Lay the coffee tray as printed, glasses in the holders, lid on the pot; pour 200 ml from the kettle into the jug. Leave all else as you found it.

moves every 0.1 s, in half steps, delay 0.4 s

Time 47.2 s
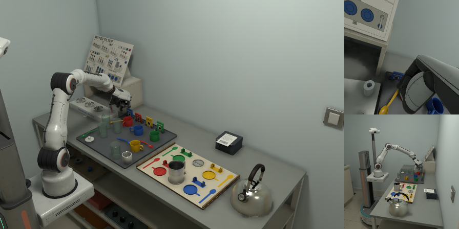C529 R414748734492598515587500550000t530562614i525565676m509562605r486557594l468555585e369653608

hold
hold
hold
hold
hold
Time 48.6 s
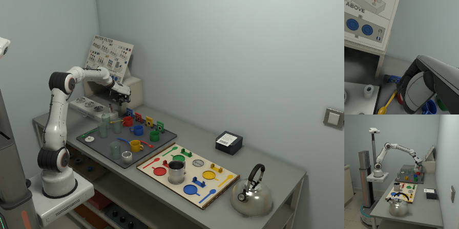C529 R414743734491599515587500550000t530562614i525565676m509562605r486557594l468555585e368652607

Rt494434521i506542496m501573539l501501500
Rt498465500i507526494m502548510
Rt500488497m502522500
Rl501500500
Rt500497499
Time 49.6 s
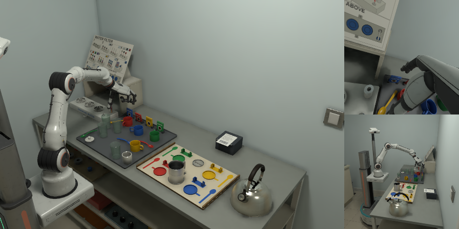C529 R414743734491599515587500550136t522484675i533644679m509649678r486557594l470556585e368652607

R500498496499486497500t499510500i501492499m500488500
R498496495499482497500t499508499i500491499m500488500
R498496495498478499500t500509499i500489500m500488500
R500498496498476499500t500510500i500488500m500488500
R497498496498472499500t500511500i500487500m500488500
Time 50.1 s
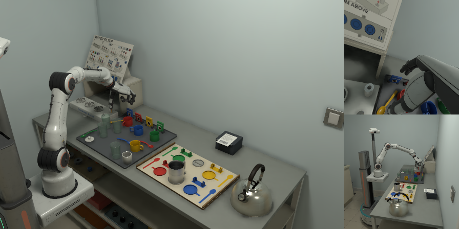C529 R413743734491599513583500556111t522500677i534632678m508633678r486557594l470556585e369651606

R497496494497468496500t500511500i500488500m500488500
R497496492497468496500t500510500i500488500m500488500
R497496494499466497500t500510500i500488500m501488500
R496496495499464497500t500510500i500488500m501488500
R497496494499464497500t500510500i500488500m500488500
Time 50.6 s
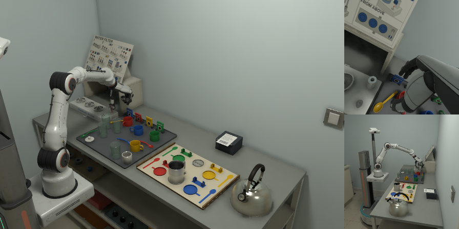C529 R413743733491599508566500575076t521516677i534613678m508614678r486557594l470556585e370651604

R497498494499464497500t500510500i500488500m500487500
R495498493499464497500t500510500i500495500m500494500
R497496494500464496500t500511500i500495500m500494500
R497496494500464496500t500500499i500499500m500498500
R495498493499466497500t500505498i499494499m500494498r500501498l500500498
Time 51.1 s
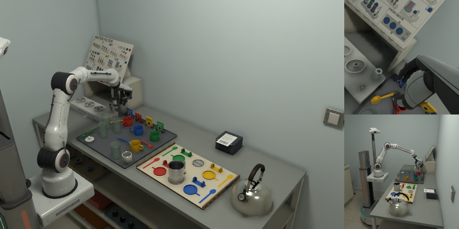C529 R412743732493600503537500593041t521531677i534594678m509594678r486557594l470556585e373651604

R497500494499468497500t500502500i500498500m500499500r500501500l501500500
R497498494501470498500
R497498494501474498500t500502501r500500501
R497500494501478498500t500502500i500499500m500500499
R498502495501480498500t501510498i499495499m500495498r500500497l500500497
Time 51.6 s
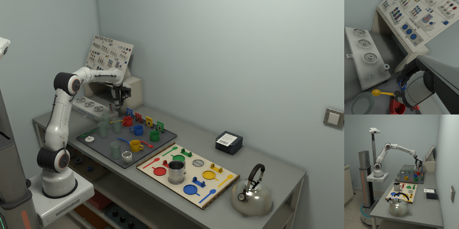C529 R411743731498600500505500600025t521541676i533587678m509586677r486557593l470556584e376652605

R498506495501484498500t500502500i500501500m500501500r500500499l499500500
R499508497500490500500i500502500m500502501l500500501
R497510496500494500500t499497501r500500502
R500512496r500500501
R500512496
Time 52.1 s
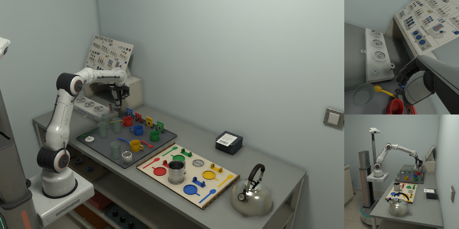C529 R410744730500600500484500599016t522548676i533585678m509585677r486557592l470556583e378654607

R501514498
R501516498
R499516497
R499514497
R499514497
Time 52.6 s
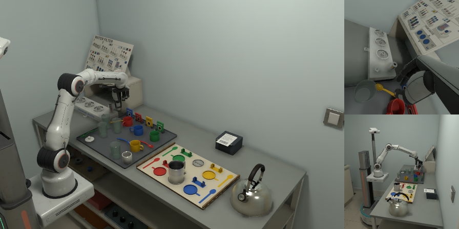C529 R410748730500600500481500598022t521545677i533588678m509588678r486557594l470555585e378654608

R502516496
R502516496
R499514497
R499514497
R499514497
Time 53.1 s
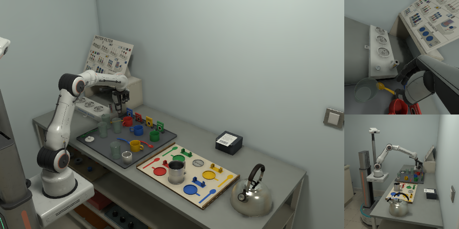C529 R410753730500600500481500598022t521545677i533588678m509588678r486557594l470555585e379655609

R501512498
R501508498
R502506496
R500506496
R499504497
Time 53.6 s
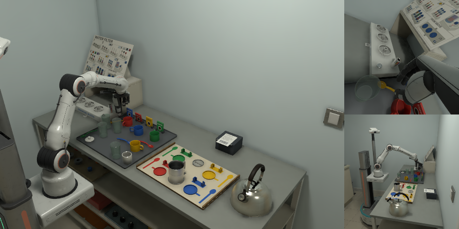C529 R410757730500600500481500598022t521545677i533588678m509588678r486557594l470555585e380656610

hold
hold
hold
R503498499500494500500t500502500m500499500
R504500502500490500500t501508498i500497499m500496498r500500498l500500498
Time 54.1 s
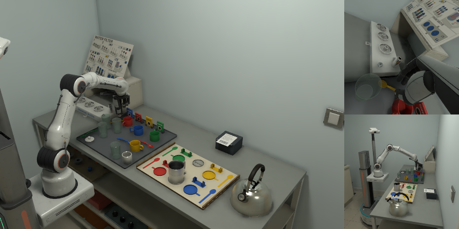C529 R410759730500600500481500598022t521545677i533588678m509588678r486557594l470555585e380657611

R504514502500492500500t500502500i500499500m500499500r499500500l500500499
R503530499499496502500t500507498i500497499m500497499r500500498l500500498
R502538496t501511496i499494498m499495498r500500496l501501496
R502538496t500499500i500501500m500501500r500500501l501500501
R500532496t500500501i500500501m500499500r500500501l501500500
R501524498t500503500i500499500m500498500r500501497l500501497
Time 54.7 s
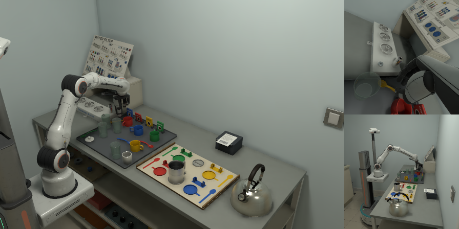C529 R410762730500600500476500597016t522549676i533586677m509586677r486557593l469556584e382659613

R501518498t501509498i499495499m500495499r500500496l501501496
R499514497t499493502i500502501m500503502r500500503l500500502
R499508497t499488503m500505502r500500503l500498504
Rt499488502i501504501r500500503
Rt499489502i501504501m500504501r500500502l500500502
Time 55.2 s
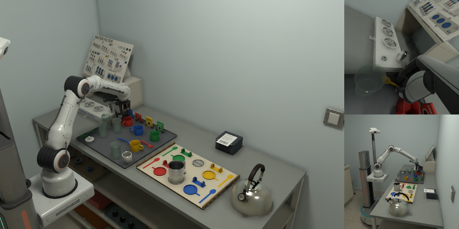C529 R410770730500600499476500597006t522556674i533583677m509582676r486558589l470557581e383661616

Rt499489502
Rt499497502i501500501m500499501
R500502496t500501501i500497500m500496500l501500500
R501500494t500503501i500496500m500495500
Rt500505500i500495500m500494500
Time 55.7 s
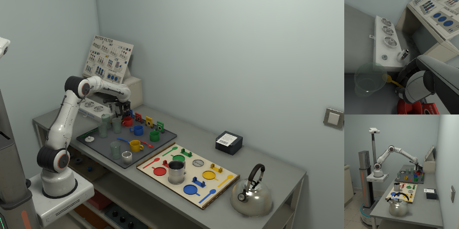C529 R410771731500600500476500597016t522549676i533585678m509586678r486557594l469555585e383661616

Rt500505500i500496500m500495500
Rt499505500i500495500m500495500
Rt499502499i500499499m500499499
Rt500505498i499498499m500498498r500500498l500500498
R499500497t500506497r500500496l500500496
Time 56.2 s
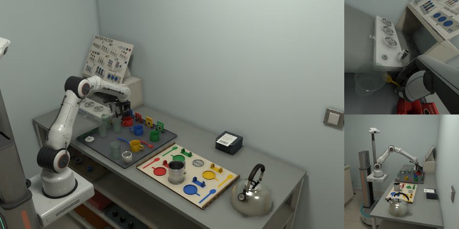C529 R410771730500600499476501597007t522552677i534580678m509580678r486557594l470556585e383661616

R499486497m500498499r500500496l501500496
R501464498r500500496l501501496
R502428496t500505499i500497499r500500496l501501496
R507402490501502498500r500500496
R522392475500510500500m500497499r500501497l500501497
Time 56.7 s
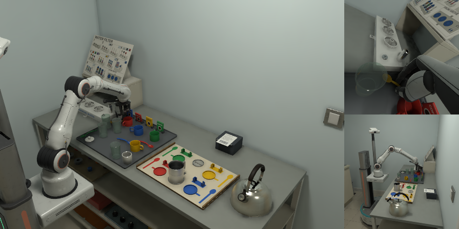C529 R410769730500600499476501597005t522553676i533580678m509579678r486557590l470556581e383661616

R541400456499520502500
R566426435500530500500r499502498
R582452416500538500500
R589480407497542501500
R594498402497544501500
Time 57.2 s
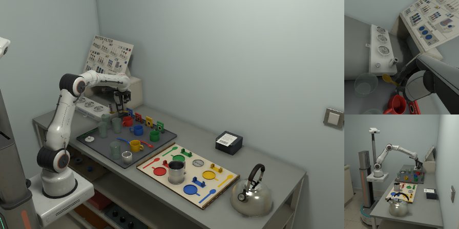C529 R417745724500600501486499599005t522553676i534579678m509579678r486558585l470557576e379653605

R594510402498544499500
R594512402498546499500
R596514403496546498500
R596514403496544498500
R594514402496544498500
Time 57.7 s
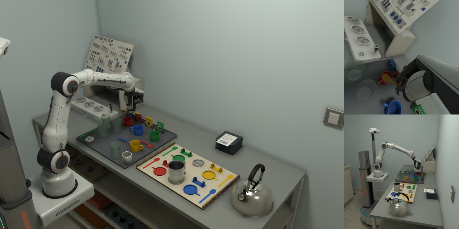C529 R439741701499600501522499598005t522553676i534579678m509579678r486559584l469558576e377646589

R595514401496546498500
R594514402497546496500
R593514404497544496500
R595512405496544498500
R596514403496546498500
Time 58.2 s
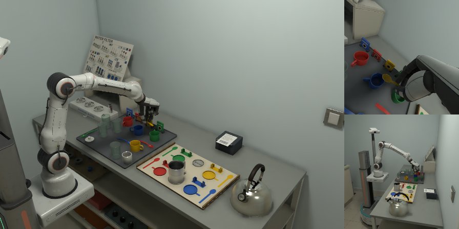C529 R467745672499600501564500577005t522553676i534579678m509579678r486559584l469558576e377644581

R595514405496544498500
R593512404496544498500
R594514402496546498500
R595514405497546496500
R595514405496544495500
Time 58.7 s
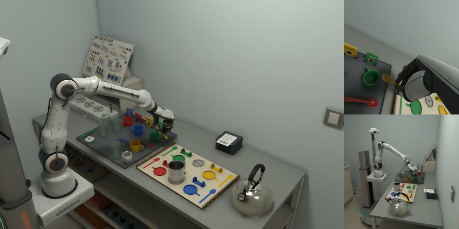C529 R490749649499600502588501547005t522553676i534579678m509579678r486559584l469558576e382645579

R593512404495544497500
R593512404496546498500
R596514403496546498500
R595514405496544498500
R594514407497544496500
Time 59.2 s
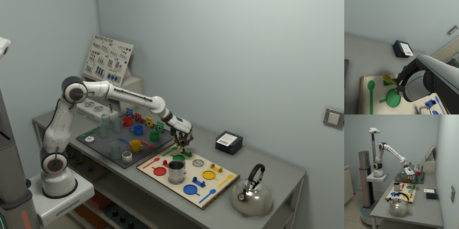C529 R517752620499600501600501503005t522553676i534579678m509579678r486559584l469558576e394649579

R591512408497544496500
R587512410496542498500
R583514415496540498500
R581516418496540498500
R572516427497536496500
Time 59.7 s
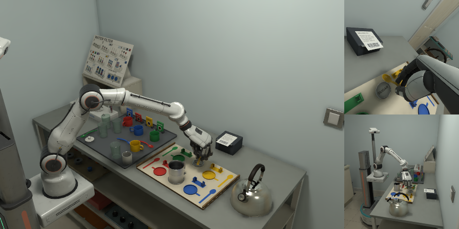C529 R540756597499600501594502466005t522553677i534579678m509579678r486559584l469558576e412660578

R562518438497530496500t501505499
R543518457498520499500
R524518476498512499500
R510510489
hold
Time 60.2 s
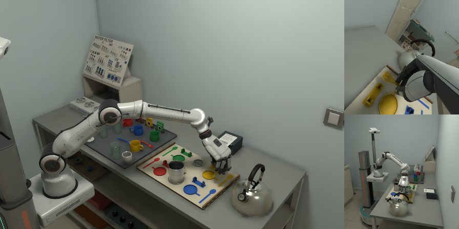C529 R560760576499600501577501436005t522553677i534579678m509579678r486559584l469558576e431679576

hold
hold
hold
hold
R496496503
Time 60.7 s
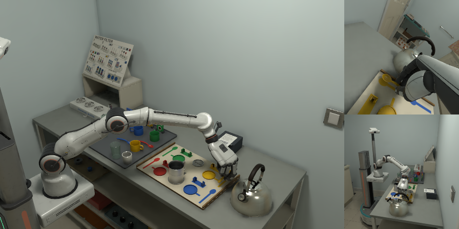C529 R564762573500600500573501432005t522553677i534579678m509579678r486559584l469558576e434685576

R495496504
hold
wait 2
R496504498500496500500
R495510497500492500500
R495516497
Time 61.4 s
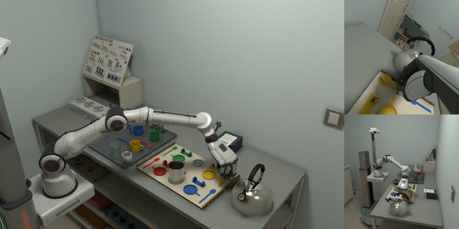C529 R564762573500600500573500432005t522553677i534579678m509579678r486559584l469558576e434685576

R496518498501496498500
R497520501
R498514499
R497510501
R496506498
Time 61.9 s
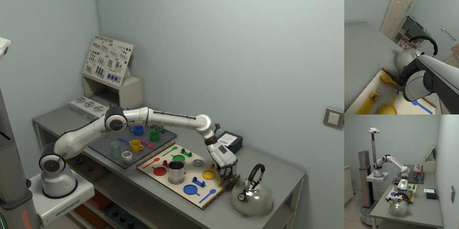C529 R563766573500600500576500436005t522553677i534579678m509579678r486559584l469558576e434684576

hold
hold
hold
Rt500503499i500499500m500499500
Rt500501500i500499500m500501500
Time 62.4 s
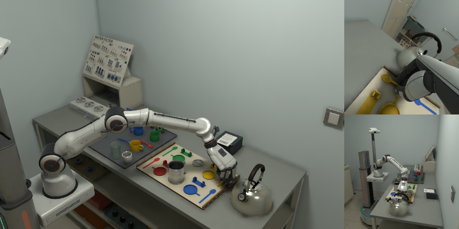C529 R563769573500600500577500436005t522553677i534579678m509579678r486559584l469558576e434684576

Rt500499500i500501500
Rt500498500i500502500m500502500
Rt500498500i500503500m500503500
Rt500497500i500503500m500504501
Rt500497500m500505501
Rt500497500m500506501
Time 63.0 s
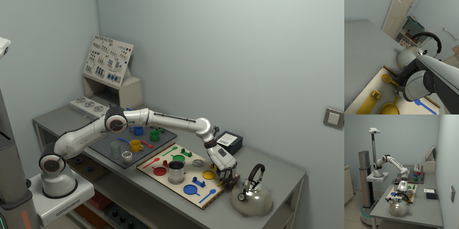C529 R563769573500600500577500436007t522551677i534580678m509579677r486559584l469558576e434684576

Rt500499500m500507502
hold
R498490499m501507503
R498476499
R494454503m501506502
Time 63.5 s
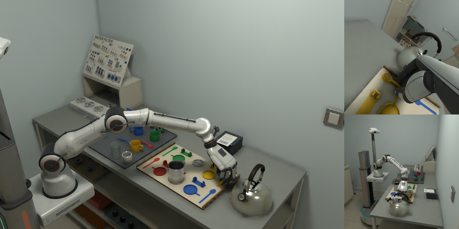C529 R563769573500600500577500436013t522548677i534583678m509580676r486559584l469558576e434684576

R486430510500504500500t500501500m499500500r500499502l500499502
R462424525500510500500m499498499r500500504
R430434547500520500500i500501500m499497499r500500505l500499502
R406454564499526502500t499500500r500501505l500500502
R393472571496530503500r500500503l501500502
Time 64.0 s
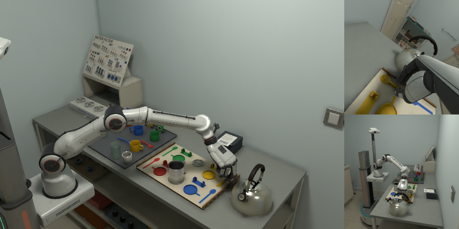C529 R561758574500600501575500434016t522548677i534583678m509587679r486558585l469557577e432681576

R387488574498532504500r500500503l501500502
R386496576499534502500l501500502
R387500574498534504500r500499502l500500502
R387502574500532504500l500500502
R389502575500532504500r500499501l500500502
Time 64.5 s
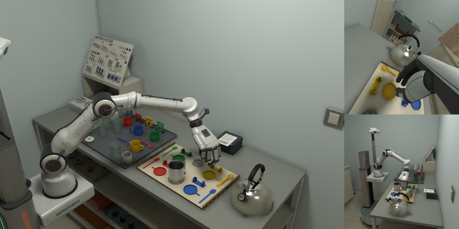C529 R536750592502600500555499417015t521548677i534584678m509585678r486558592l470556580e417666584

R386500576500534504500l501500502
R389502575500532504500
R387502574500532504500l501499501
R387502574500532504500
R388502577500532504500
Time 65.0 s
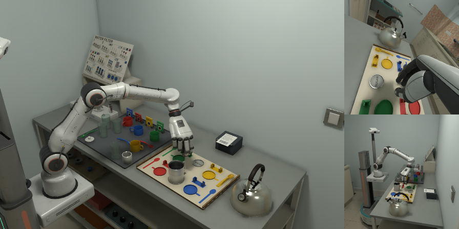C529 R509750611502600500530500404015t521548677i534584678m509585678r486557593l469556583e406659592

R388502577500534504500
R387502574500534504500
R390502573502532505500
R390502573502532505500
R389502575501534503500
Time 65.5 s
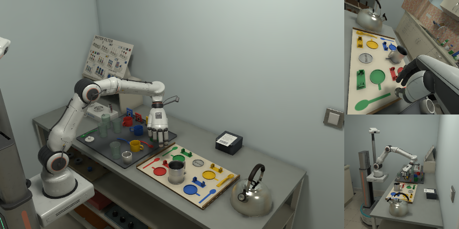C529 R480750632502600500499500400015t521548677i534584678m509585678r486557594l470555584e398658600

R386502576501534503500
R390504573501532503500
R390508573503532504500
R394516569503532504500
R408524560501528503500
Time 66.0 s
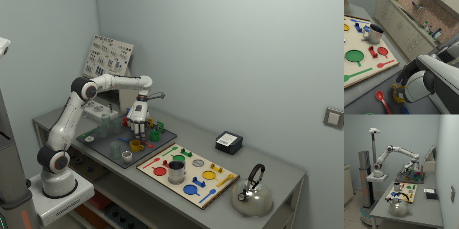C529 R447751655502600499466500406015t521548677i534584678m509585678r486557594l470555584e392660608

R432528544501520503500
R460528524503512504500
R484522510
R496510500
R499502497
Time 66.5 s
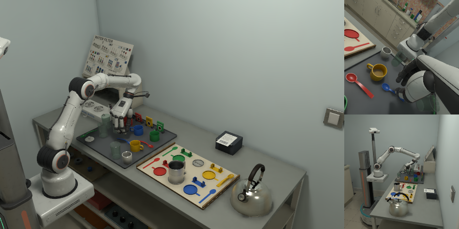C529 R425756670502600498445500416015t521548677i534584678m509585678r486557594l470555584e388663616

hold
hold
hold
hold
R502498496
